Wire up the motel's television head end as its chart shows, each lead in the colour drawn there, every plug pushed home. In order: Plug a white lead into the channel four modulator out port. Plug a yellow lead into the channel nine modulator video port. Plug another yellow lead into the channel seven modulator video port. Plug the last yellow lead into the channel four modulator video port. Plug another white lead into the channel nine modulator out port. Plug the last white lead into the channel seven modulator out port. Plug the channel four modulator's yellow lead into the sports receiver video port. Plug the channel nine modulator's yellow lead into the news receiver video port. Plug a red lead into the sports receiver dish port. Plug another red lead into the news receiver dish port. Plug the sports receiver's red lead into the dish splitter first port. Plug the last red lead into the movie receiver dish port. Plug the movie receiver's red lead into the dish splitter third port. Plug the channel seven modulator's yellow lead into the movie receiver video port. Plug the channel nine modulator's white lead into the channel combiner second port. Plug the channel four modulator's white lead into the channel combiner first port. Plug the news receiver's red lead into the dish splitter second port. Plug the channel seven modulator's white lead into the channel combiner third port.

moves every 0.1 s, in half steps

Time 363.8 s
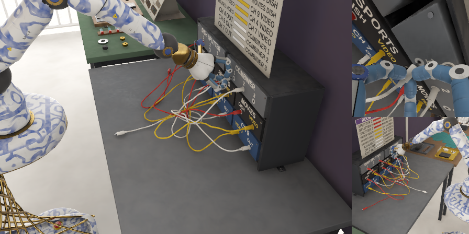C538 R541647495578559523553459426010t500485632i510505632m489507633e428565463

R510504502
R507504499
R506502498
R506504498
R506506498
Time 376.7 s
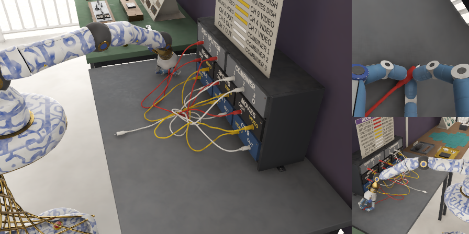C538 R492700602508584554592473529011t500486632i511506630m488508632e435619513

R499510498
hold
R499502498
R499488498
R500468497i499500501m503495497
R501448494502502499500t500503498i499500500m504495496
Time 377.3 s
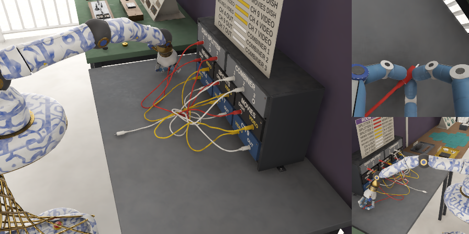C538 R492695602508584554592473528011t500485632i510506631m488507632e436616512

R499456493i498500499
R500478497500502500500t500504497i498499499m505494495
hold
hold
hold
hold
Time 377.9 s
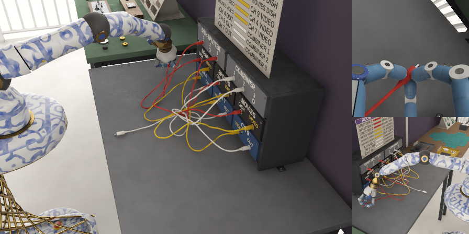C538 R492691601509584554592472527010t500485632i509505631m488507632e435610511

Ri500500501m505494495
hold
R500486497500502500500
R499450493504506499500
R498416488506510498500
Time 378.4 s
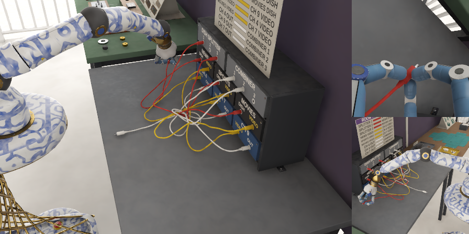C538 R492684601511582556593471524010t500485632i509505631m488507632e435605510

R498398486506512498500
R502392483506514498500t500505497i499499500m506493494
R502388480506518498500i500499500
R498388476506522495500
R497390469508526494500t500506496i499499499m507492493
